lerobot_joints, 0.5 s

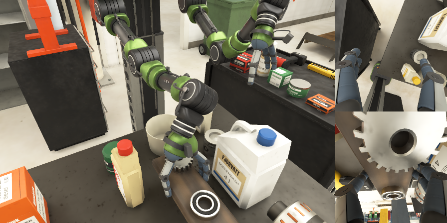R joints 0 69 35 -40 -85 -86, 868 -294 1081, 33 0 -94, 0 100 0, 93, tips 0 -57 146, 12 53 147, -12 53 147. L joints -7 61 86 34 -113 133, 716 94 1244, 20 6 -98, 29 -96 0, 126, tips 0 75 145, 12 -74 147, -12 -74 147. Torso joints 609. Camera 1165 -509 1601, -70 37 -61, 48 88 -1
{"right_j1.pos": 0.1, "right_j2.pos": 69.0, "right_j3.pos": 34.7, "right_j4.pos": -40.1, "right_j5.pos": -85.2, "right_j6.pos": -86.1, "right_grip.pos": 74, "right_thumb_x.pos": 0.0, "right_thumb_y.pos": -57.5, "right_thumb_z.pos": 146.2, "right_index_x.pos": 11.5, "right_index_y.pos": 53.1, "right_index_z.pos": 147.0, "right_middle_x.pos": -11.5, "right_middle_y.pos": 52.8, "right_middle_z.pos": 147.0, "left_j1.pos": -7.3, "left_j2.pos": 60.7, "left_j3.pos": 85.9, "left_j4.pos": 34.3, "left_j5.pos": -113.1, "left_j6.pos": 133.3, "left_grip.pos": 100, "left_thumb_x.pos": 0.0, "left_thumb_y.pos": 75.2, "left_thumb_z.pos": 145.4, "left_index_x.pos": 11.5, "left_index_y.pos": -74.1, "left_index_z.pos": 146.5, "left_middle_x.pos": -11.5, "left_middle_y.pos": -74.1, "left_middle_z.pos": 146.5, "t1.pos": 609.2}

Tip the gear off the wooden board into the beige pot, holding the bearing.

{"right_j1.pos": 0.1, "right_j2.pos": 68.5, "right_j3.pos": 35.0, "right_j4.pos": -40.0, "right_j5.pos": -85.0, "right_j6.pos": -85.9, "right_grip.pos": 62, "right_thumb_x.pos": 0.0, "right_thumb_y.pos": -21.9, "right_thumb_z.pos": 144.3, "right_index_x.pos": 11.5, "right_index_y.pos": 25.7, "right_index_z.pos": 145.8, "right_middle_x.pos": -11.5, "right_middle_y.pos": 17.9, "right_middle_z.pos": 142.9, "left_j1.pos": -7.2, "left_j2.pos": 59.6, "left_j3.pos": 86.5, "left_j4.pos": 34.2, "left_j5.pos": -112.7, "left_j6.pos": 132.9, "left_grip.pos": 100, "left_thumb_x.pos": 0.0, "left_thumb_y.pos": 75.2, "left_thumb_z.pos": 145.4, "left_index_x.pos": 11.5, "left_index_y.pos": -74.1, "left_index_z.pos": 146.5, "left_middle_x.pos": -11.5, "left_middle_y.pos": -74.1, "left_middle_z.pos": 146.5, "t1.pos": 645.5}
